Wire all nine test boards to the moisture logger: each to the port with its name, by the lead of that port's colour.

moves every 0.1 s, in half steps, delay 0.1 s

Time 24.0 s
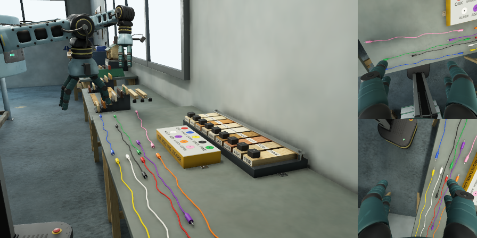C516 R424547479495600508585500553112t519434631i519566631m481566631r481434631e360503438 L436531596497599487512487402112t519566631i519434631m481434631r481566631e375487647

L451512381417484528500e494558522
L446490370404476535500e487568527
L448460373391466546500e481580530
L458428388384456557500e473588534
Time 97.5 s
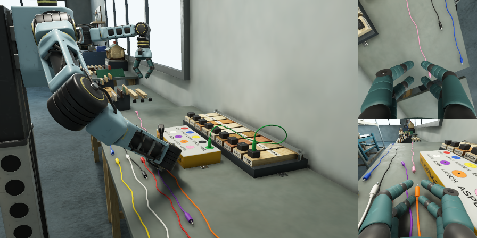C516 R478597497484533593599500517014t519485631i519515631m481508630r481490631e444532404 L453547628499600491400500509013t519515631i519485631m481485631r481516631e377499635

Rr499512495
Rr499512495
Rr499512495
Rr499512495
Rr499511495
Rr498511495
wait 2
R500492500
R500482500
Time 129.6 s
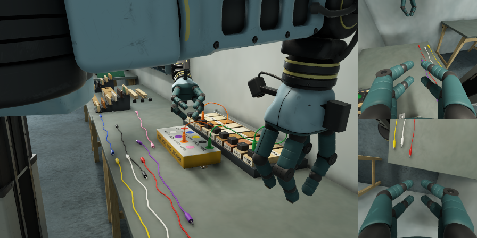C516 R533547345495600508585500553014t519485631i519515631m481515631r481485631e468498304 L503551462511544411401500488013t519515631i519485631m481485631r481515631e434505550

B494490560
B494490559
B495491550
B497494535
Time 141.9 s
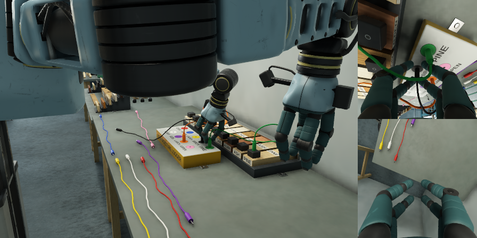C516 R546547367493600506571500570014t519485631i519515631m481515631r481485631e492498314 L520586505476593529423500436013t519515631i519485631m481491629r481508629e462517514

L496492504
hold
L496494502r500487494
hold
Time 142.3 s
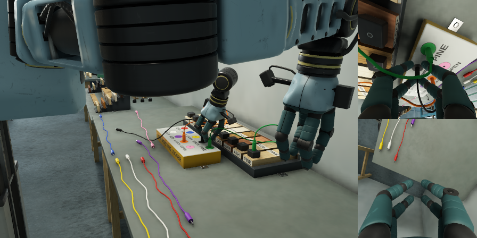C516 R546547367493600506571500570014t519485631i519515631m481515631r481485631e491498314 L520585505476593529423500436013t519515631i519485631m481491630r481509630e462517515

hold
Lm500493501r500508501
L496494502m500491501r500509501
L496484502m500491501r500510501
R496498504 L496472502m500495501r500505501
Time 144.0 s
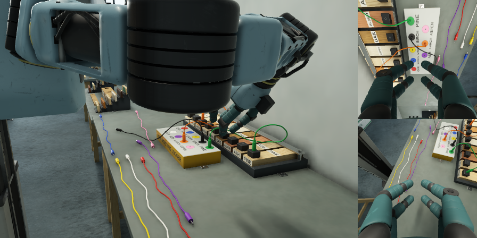C516 R518545410460575553580500561014t519485631i519515631m481515631r481485631e496503319 L505544518497599513404501473013t519515631i519485631m481485631r481516631e436499540

R420516619547514531500e513544527 L405502593472544499500
R428524606540512526500 L413512586478538500500
R444532579532510519500 L433520566484528500500
R463536553523506514500 L453526546488520501500
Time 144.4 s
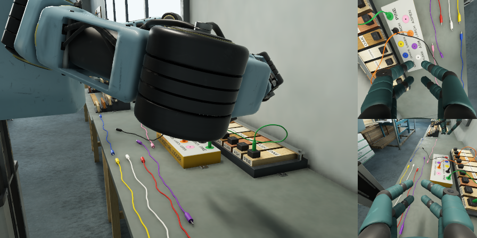C516 R505547432452549573584500555014t519485631i519515631m481515631r481485631e499511323 L489544534500600497400500500013t519515631i519485631m481485631r481516631e413498546

R481528526513504507500 L474520524494512501500
hold
R496504502504502500500
hold
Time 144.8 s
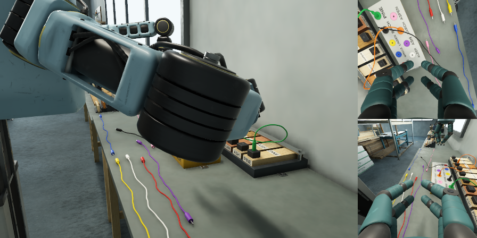C516 R501551439451538579585500553014t519485631i519515631m481515631r481485631e499516326 L483547540500600491400500509013t519515631i519485631m481485631r481516631e407499546

hold
R498500498
hold
hold
R500500496 L500498496
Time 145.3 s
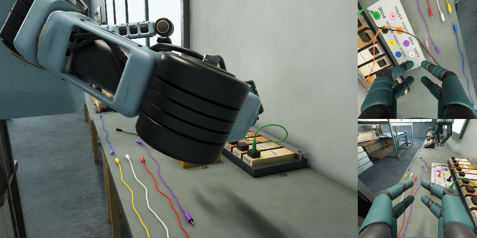C516 R500551439452537579585500552014t519485631i519515631m481515631r481485631e499517325 L483547540499600492400500509013t519515631i519485631m481485631r481516631e407499546

hold
L500498496
R498500498
hold
R498500498
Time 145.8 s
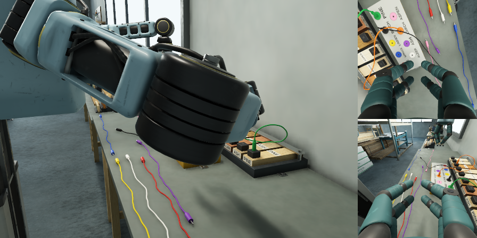C516 R501552439452537579585500552014t519485631i519515631m481515631r481485631e499517325 L483547540499600492400500509013t519515631i519485631m481485631r481516631e407499546

hold
B500502500
B500508500
B500516500
B501525500
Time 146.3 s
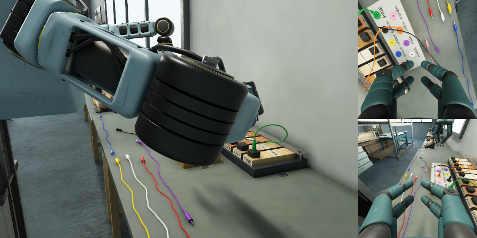C516 R500552440452537579585500552014t519485631i519515631m481515631r481485631e498517327 L483547541499600492400500509013t519515631i519485631m481485631r481516631e407499547

B501533501
B501541501
B500547501
B501553501
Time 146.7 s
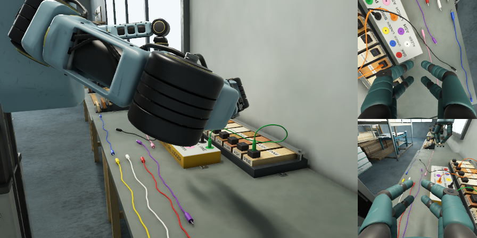C516 R495552455452537579585500552014t519485631i519515631m481515631r481485631e494517339 L478547556499600492400500509013t519515631i519485631m481485631r481516631e402499560

B501558501
B501562501
B501565501
B501566501
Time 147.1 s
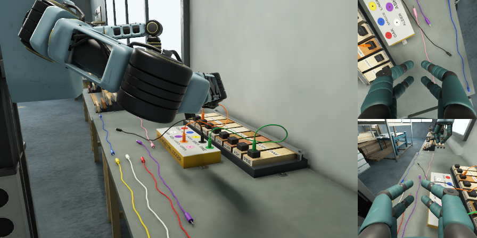C516 R487552479451537579585500553014t519485631i519515631m481515631r481485631e486517362 L469547580499600492400500508013t519515631i519485631m481485631r481516631e394499583

B501567501
B501567501
B501565501
B501562501
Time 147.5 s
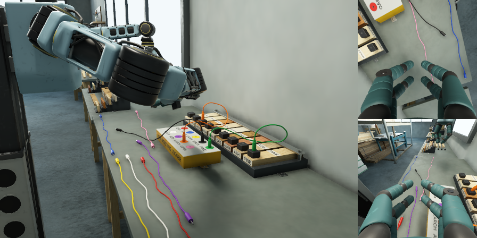C516 R477552506451537579585500553014t519485631i519515631m481515631r481485631e477517390 L460547607499600492400500508013t519515631i519485631m481485631r481516631e385499610

B501558501
B501553500
B500547500
B500541500
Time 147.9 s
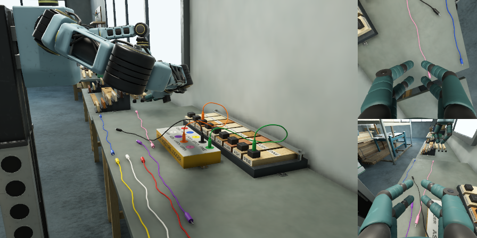C516 R469552530451538579585500553014t519485631i519515631m481515631r481485631e469517413 L451547630499600491400500508013t519515631i519485631m481485631r481516631e376499633

B501533501
B501525501
B500517500
B500509500
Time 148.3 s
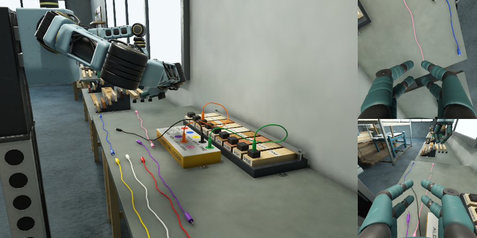C516 R465552542451538579585500553014t519485631i519515631m481515631r481485631e465517427 L447547643500600491400500508013t519515631i519485631m481485631r481516631e371499647

R499498494500500500500
hold
hold
hold
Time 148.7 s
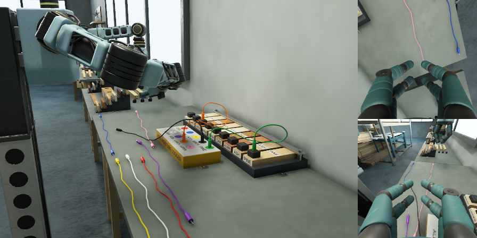C516 R465552543451538579585500553014t519485631i519515631m481515631r481485631e464517429 L446547643499600492400500508013t519515631i519485631m481485631r481516631e370499649

hold
R480498516500498500500
R463500535502494500500
R438500558504490502500
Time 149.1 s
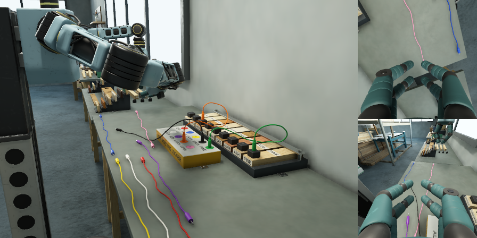C516 R463552544450538578584500554014t519485631i519515631m481515631r481485631e464517430 L446547644499600492400500508013t519515631i519485631m481485631r481516631e370499649

R420500579506486503500
R403502593506482505500e534532588
R396506603506480505500e532536604
R396526603507478507500e523546617
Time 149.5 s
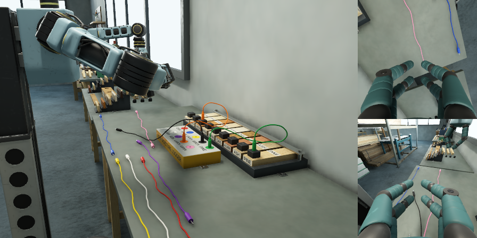C516 R450552558443534574579500561014t519485631i519515631m481515631r481485631e469522440 L446547644499600492400500508013t519515631i519485631m481485631r481516631e370499649

R400552597507476507500
R418588579507478507500
R436614558506480505500
R461626534506484505500
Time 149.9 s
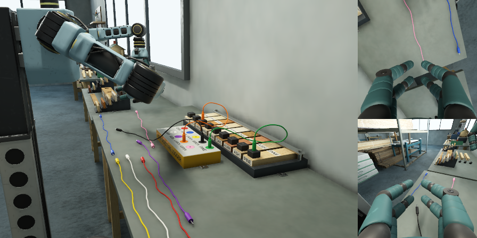C516 R434562574431529567570501572014t519485631i519515631m481515631r481485631e471531460 L446547644499600492400500508013t519515631i519485631m481485631r481516631e370499649

R478622516504488502500e457560556
R491604505
R496582500
R498556498500500498500
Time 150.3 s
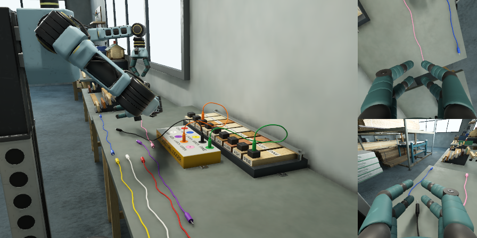C516 R430582578426526562565500576014t519485631i519515631m481515631r481485631e463543470 L446547644499600492400500508013t519515631i519485631m481485631r481516631e370499649

R498536496
R500520496
R500510498500500500500
R500504498
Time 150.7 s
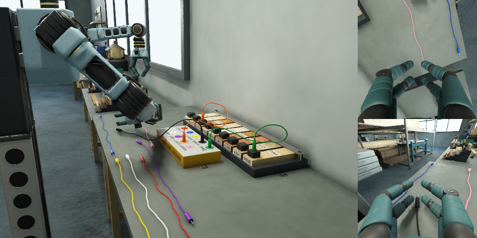C516 R430588578426526562564500576014t519485631i519515631m481515631r481485631e460546472 L446547644499600492400500508013t519515631i519485631m481485631r481516631e370499649

R498502498
hold
R498500498
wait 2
R498504498500502500500
R498512498500506500500
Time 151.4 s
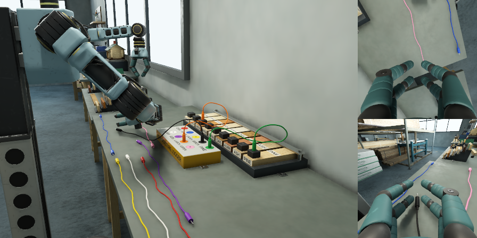C516 R430589578426526562564500576014t519485631i519515631m481515631r481485631e460546473 L446547644499600492400500508013t519515631i519485631m481485631r481516631e370499649

R498522496500512500500
R498530496500516500500
R498532496500514500500
R498532496
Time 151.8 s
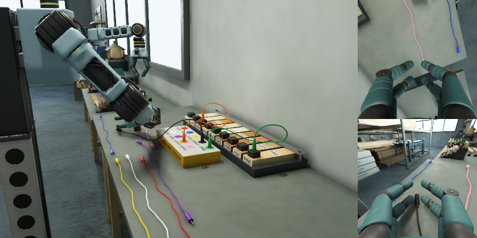C516 R430592578430526566569500573014t519485631i519515631m481515631r481485631e458548471 L446547644499600491400500508013t519515631i519485631m481485631r481516631e370499649

R498524498
R498518498
R498510498
R500506498
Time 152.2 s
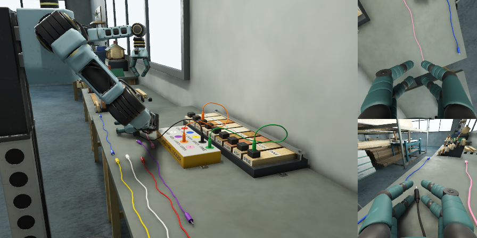C516 R430597578432526569571500570014t519485631i519515631m481515631r481485631e455550471 L446547644499600492400500508013t519515631i519485631m481485631r481516631e370499649

hold
hold
hold
Rm500483494r500517494
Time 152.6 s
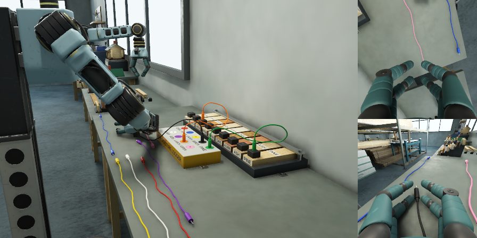C516 R430597578432526569571500570014t519485631i519515631m481515631r481485631e455550472 L446547644499600492400500508013t519515631i519485631m481485631r481516631e370499649

Rm500482494r500518493
Rm500484495r500515495
Rm498490497r499510497
Rm498491496r499510496
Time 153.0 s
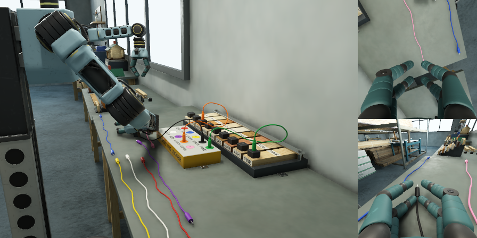C516 R430598578432526569571500570014t519485631i519515631m481509630r481491630e455550472 L446547644499600491400500508013t519515631i519485631m481485631r481516631e370499649

Rm498491496r499510496
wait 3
R498492498
R498482498e513490495
R498462498500500498500e521482488
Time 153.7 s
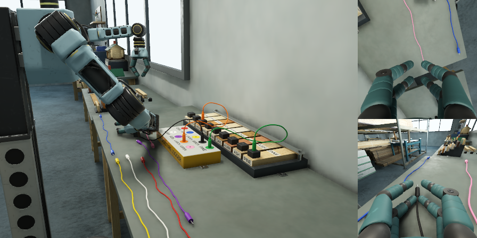C516 R430597578432526569571500570014t519485631i519515631m481509630r481491630e455550472 L446547644499600492400500508013t519515631i519485631m481485631r481516631e370499649

R498440498498496498500e533470487
R500414500493486491500e552448501
R502392500487472485500e570422523
R508376499480460474500
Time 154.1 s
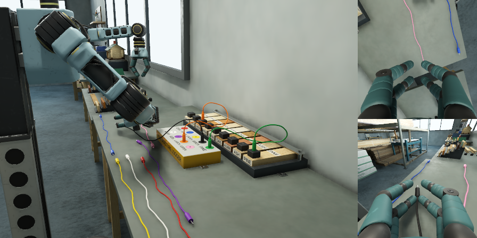C516 R430589578431528567569500572014t519485631i519515631m481509630r481491630e461545470 L446547644499600492400500508013t519515631i519485631m481485631r481516631e370499649

R514370497479454470500
R527374492479450466500
R535382489481448464500
R546394482483448462500
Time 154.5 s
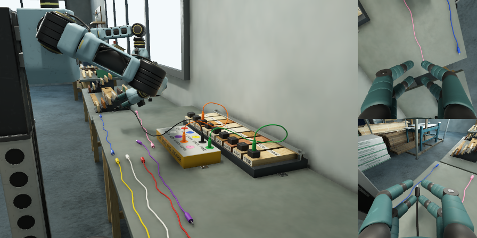C516 R432568577424547544550499587014t519485631i519515631m481509630r481491630e473527477 L446547644499600492400500508013t519515631i519485631m481485631r481516631e370499649

R556404479486448460500e517394570
R565418474490448461500
R573430473492448459500
R579444469496448459500
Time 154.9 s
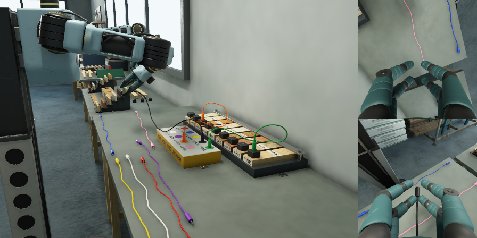C516 R441552574427567517522499598014t519485631i519515631m481509630r481491630e477510488 L446547644499600492400500508013t519515631i519485631m481485631r481516631e370499649

R584454466498448458500
R586466462502448458500
R588474460504448458500
R590484458506448460500
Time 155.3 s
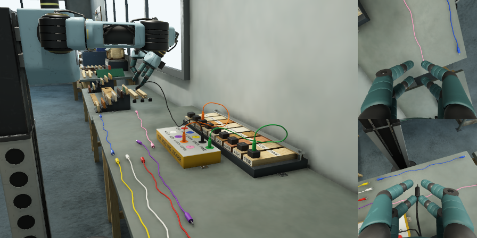C516 R456544568444583496492499600014t519485631i519515631m481509630r481491630e477498494 L446547644499600492400500508013t519515631i519485631m481485631r481516631e370499649

R593490457510448461500e503460492
R594496457514448461500
R597502455516448461500
R599506453520448464500
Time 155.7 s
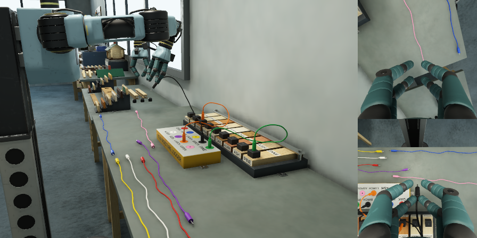C516 R472542561468594488462499593014t519485631i519515631m481509630r481491630e477492492 L446547644499600491400500508013t519515631i519485631m481485631r481516631e370498649

R603508453521448464500
R605510452525448466500
R609514450527448468500e512502421
R613520450529450471500e508508416
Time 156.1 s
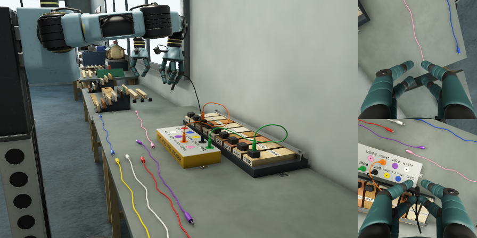C516 R490544554491599494436499577014t519485631i519515631m481509630r481491630e480490482 L446547644499600491400500508013t519515631i519485631m481485631r481516631e370498649

R617528449531450473500e504518414
R619540449534450475500
R617556451534452477500
R594576461530460483500
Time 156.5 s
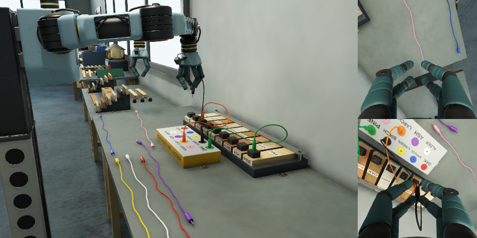C516 R511548546506599512416499554014t519485631i519515631m481509630r481491630e481492467 L446547644500600491400500508013t519515631i519485631m481485631r481516631e370499649

R563590472523470486500
R530590485515482491500
R511578493
R500556498
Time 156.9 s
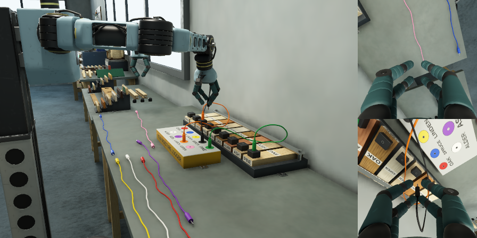C516 R524562541511595528406500535014t519485631i519515631m481509630r481491630e480502459 L446547644499600492400500508013t519515631i519485631m481485631r481516631e370499649

R498536498
R496522498e500504504
hold
R498504498
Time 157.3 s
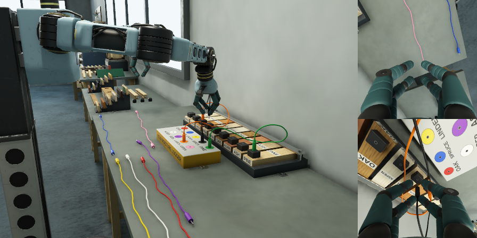C516 R524570541511595529406500534014t519485631i519515631m481509630r481491630e479505459 L446547644499600492400500508013t519515631i519485631m481485631r481516631e370499649

R498502498
hold
hold
hold
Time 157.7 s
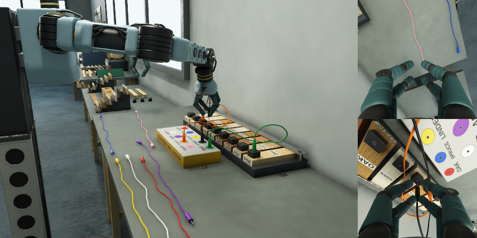C516 R524571541511595529406500535014t519485631i519515631m481509630r481491630e480505460 L446547644499600492400500508013t519515631i519485631m481485631r481516631e370499649

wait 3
R498498498
hold
hold
R498506498
R498516498
R498518498
R500514498
R500510498
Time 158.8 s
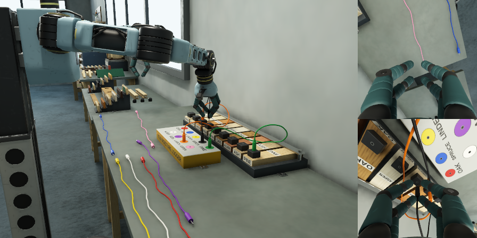C516 R524573541511595529406500535014t519485631i519515631m481509630r481491630e479506460 L446547644499600492400500508013t519515631i519485631m481485631r481516631e370499649

R498510498
R496510498
R496508498
R498504498
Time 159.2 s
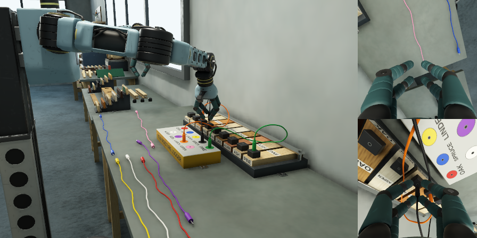C516 R524575541511595529406500535014t519485631i519515631m481509630r481491630e479507460 L446547644499600492400500508013t519515631i519485631m481485631r481516631e370499649

hold
hold
R498504500
R498506500
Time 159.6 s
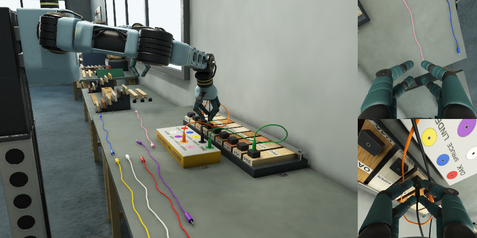C516 R524576541511595529406500535014t519485631i519515631m481509630r481491630e479507460 L446547644499600492400500508013t519515631i519485631m481485631r481516631e370499649

R498512500
R498514498
R498518498
R498518498
